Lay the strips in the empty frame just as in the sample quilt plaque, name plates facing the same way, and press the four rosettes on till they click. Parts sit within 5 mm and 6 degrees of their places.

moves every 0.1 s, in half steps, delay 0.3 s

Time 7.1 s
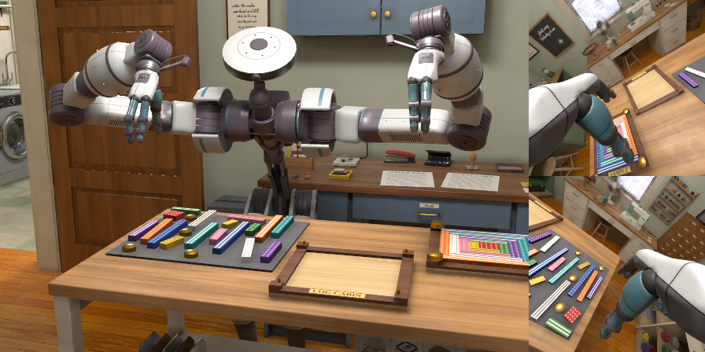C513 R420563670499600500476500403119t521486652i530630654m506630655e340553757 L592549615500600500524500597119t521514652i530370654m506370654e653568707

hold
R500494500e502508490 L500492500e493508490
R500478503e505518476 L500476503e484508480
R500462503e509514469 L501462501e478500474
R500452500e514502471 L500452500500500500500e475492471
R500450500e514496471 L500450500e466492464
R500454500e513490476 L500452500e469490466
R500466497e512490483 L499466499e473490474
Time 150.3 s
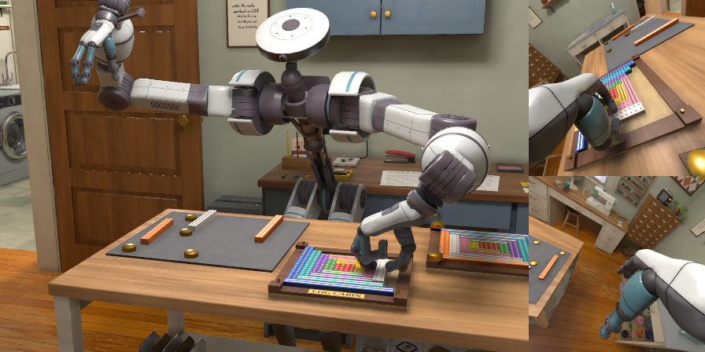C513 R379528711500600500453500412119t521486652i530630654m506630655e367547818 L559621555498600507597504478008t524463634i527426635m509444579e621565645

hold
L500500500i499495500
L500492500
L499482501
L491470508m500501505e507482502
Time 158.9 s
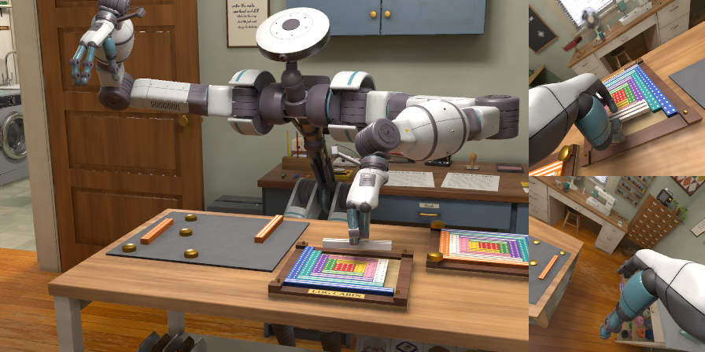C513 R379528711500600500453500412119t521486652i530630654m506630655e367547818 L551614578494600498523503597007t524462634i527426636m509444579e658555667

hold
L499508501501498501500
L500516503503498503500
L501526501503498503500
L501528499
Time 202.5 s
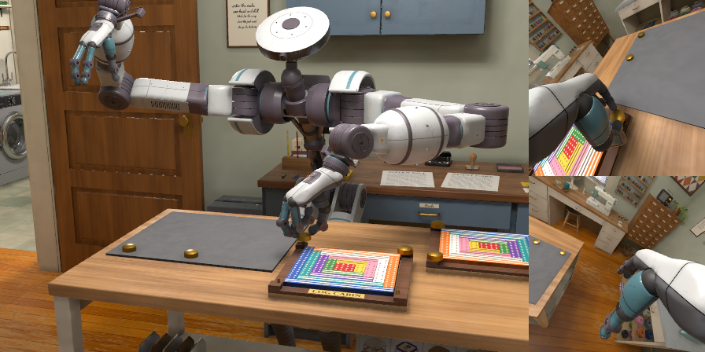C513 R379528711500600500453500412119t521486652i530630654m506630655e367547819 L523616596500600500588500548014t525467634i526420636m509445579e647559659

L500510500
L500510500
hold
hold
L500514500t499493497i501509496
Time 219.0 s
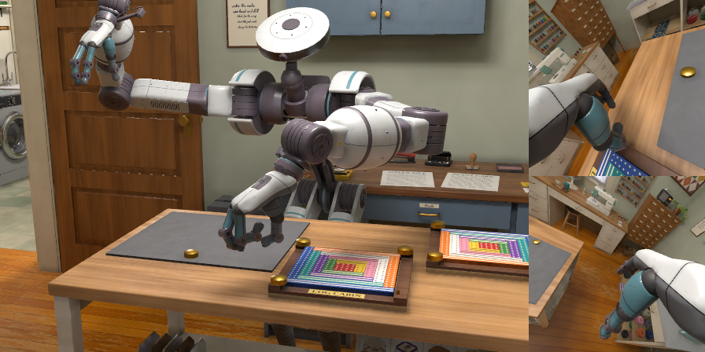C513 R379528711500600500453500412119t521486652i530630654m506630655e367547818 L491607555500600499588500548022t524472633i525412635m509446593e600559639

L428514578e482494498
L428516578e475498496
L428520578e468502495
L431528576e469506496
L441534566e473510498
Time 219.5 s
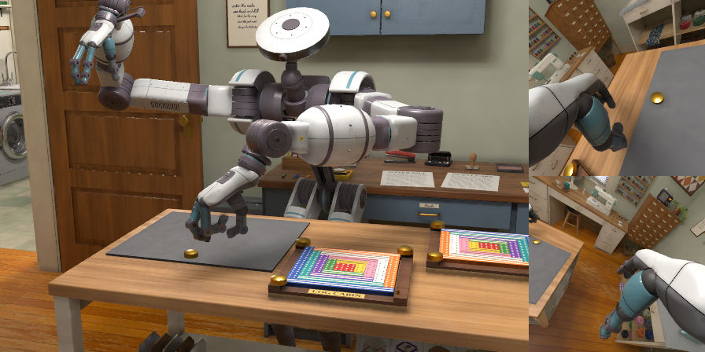C513 R379528711500600500453500412119t521486652i530630654m506630655e367547818 L472610577500600500588500548022t524472633i525412635m509446593e598558639

L455536551e473512498
L474532530
L488526514
L497516503
hold
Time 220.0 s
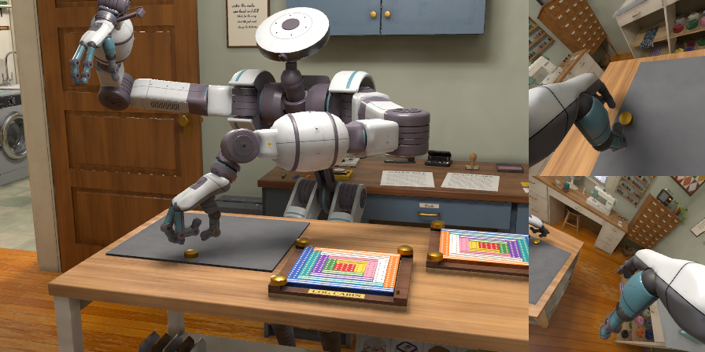C513 R379528711500600500453500412119t521486652i530630654m506630655e367547818 L456618593500600500588500548022t524472633i525412635m509446593e590560638

hold
hold
L503508500
L503516500
L503520500
L500518500t500499500i500502500
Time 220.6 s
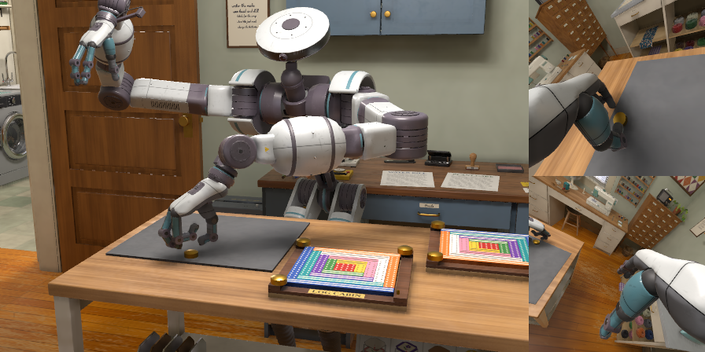C513 R379528711500600500453500412119t521486652i530630654m506630655e367547818 L455620594500600500588500548022t524472633i525412635m509446593e589562638

L500512500t500496500i501505500
L499506501
Lt500496500i501505500
Li501505500
Lt500498500i500504500
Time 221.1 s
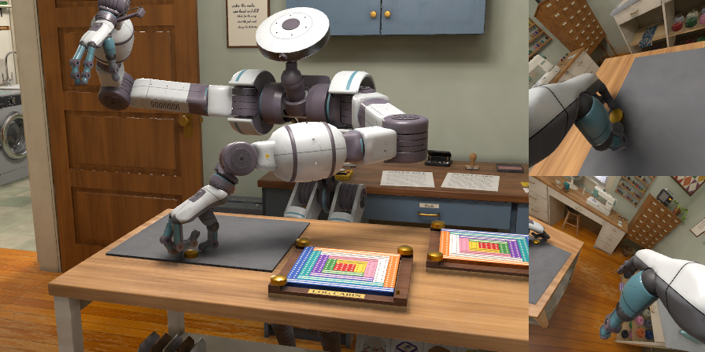C513 R379528711500600500453500412119t521486652i530630654m506630655e367547818 L456625594500600500588500548019t524470633i525415635m509446593e589564638

Lt500500499i500503499
Lt500499499m500500498
Lt500496499i500504499m500500497
Lt500496499m500500497
Lm500500497
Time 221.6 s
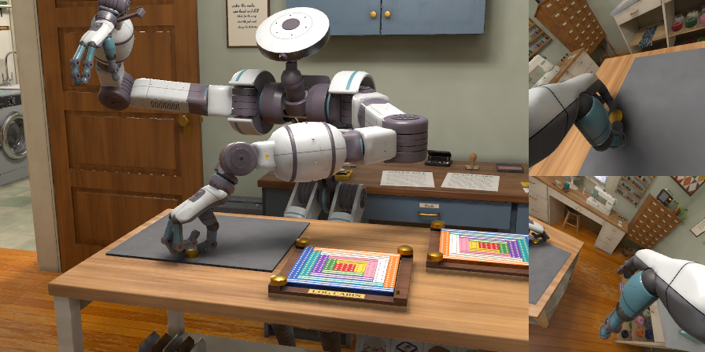C513 R379528711500600500453500412119t521486652i530630654m506630655e367547818 L456625595500600500588500548015t524468633i526419635m509446593e589564638

hold
L501500499
L501496499m500500499
L500486500i501504498
L500476500m500500499
L506466497t500496498i501505498m500500498
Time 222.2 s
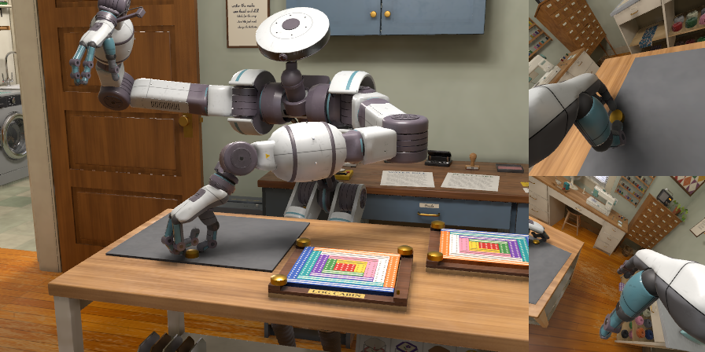C513 R379528711500600500453500412119t521486652i530630654m506630655e367547818 L456624595500600500588500548014t524467634i526419636m509446589e589564638

L517462489i501506498e514478500
L540460473t500495498m500499497e530478502
L562460458i501507497m500499497e542482504
L581464446t500494498e552488506
L590470441m500500497e558494509
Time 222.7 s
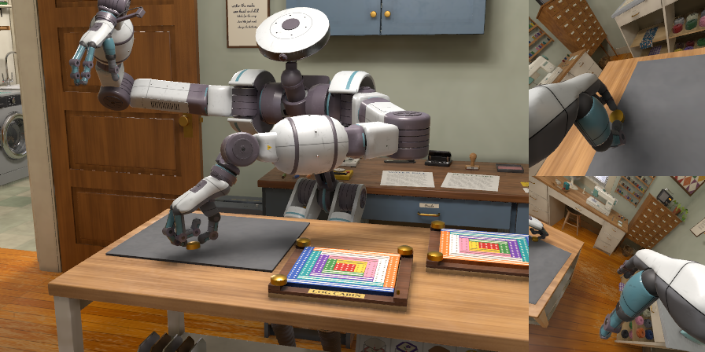C513 R379528711500600500453500412119t521486652i530630654m506630655e367547818 L457618594500600500588500548014t524467634i526419636m509446587e590561638

L594476437t501493497i502508497e556498510
L594480437t501491496i502510496m500500497e552498512
L594486437m500499497e551500513
L594488437e544500511
L594492437e542502513
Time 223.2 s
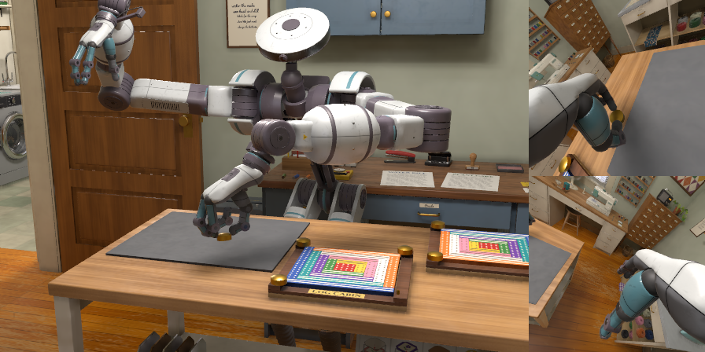C513 R379528711500600500453500412119t521486652i530630654m506630655e367547818 L478609580500600500588501548014t524467634i526420636m509445582e605558640

L594488437t501492497m500500499e534502510
L595492438e532504511
L594494437i501509497e524504508
L595498435e521500508
L595498435
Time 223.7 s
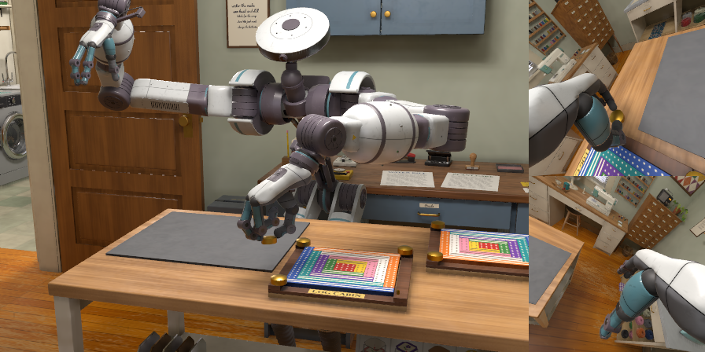C513 R379528711500600500453500412119t521486652i530630654m506630655e367547818 L504606563499600500588500548015t524467634i526420636m509444579e616558643

L594500437t501493497i501508496
L594504437
L595506435e496500498
L594508437t501494497i501507497
L594512437
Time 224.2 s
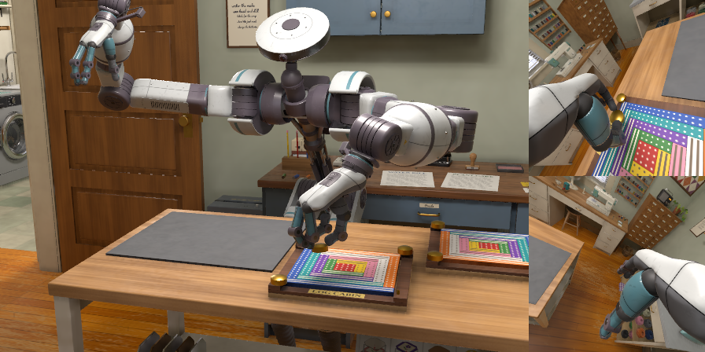C513 R379528711500600500453500412119t521486652i530630654m506630655e367547818 L530605546499600500588500548014t524467634i526420636m509444579e621560645

L590522441
L575530449
L556532461
L530530477
L510524490
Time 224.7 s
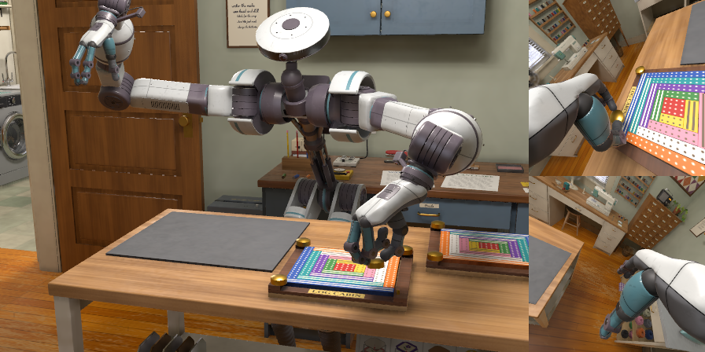C513 R379528711500600500453500412119t521486652i530630654m506630655e367547818 L555608530499600500588501548015t525467634i526420636m509444579e617561644

L501512499
hold
L500500500499500499500
hold
hold
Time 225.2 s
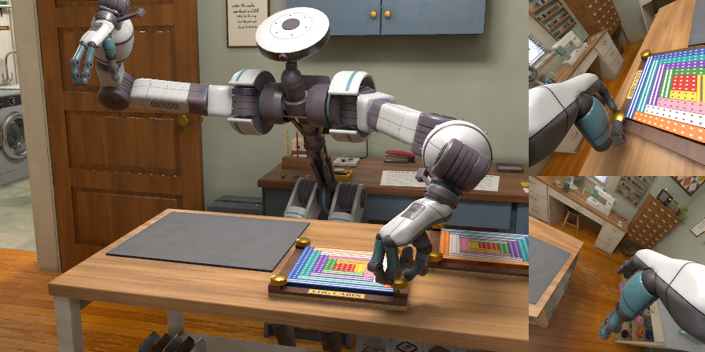C513 R379528711500600500453500412119t521486652i530630654m506630655e367547818 L563615524499600500588500548015t525467634i526420636m509444579e611564642

L499502499
L496504498
L496508496
L497510494
L497510497
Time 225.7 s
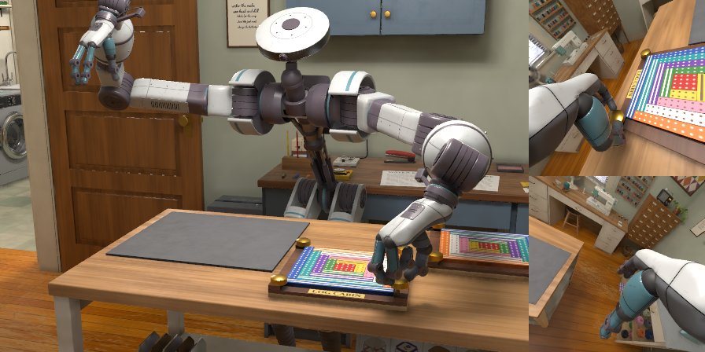C513 R379528711500600500453500412119t521486652i530630654m506630655e367547818 L563615524500600500588500548015t525467634i526420636m509444579e611564642

L497510500
L500514500e503498500
L500518500
Lt500493497i502509496
hold
